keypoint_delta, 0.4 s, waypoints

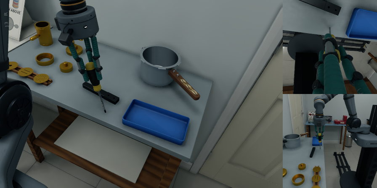R -111 435 524, 19 98 -10, 82 -10 56, 32. Base. Camera 592, 7 69 72, 99 -10 0

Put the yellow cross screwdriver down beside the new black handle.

R471518515485501511478506505 B500500500
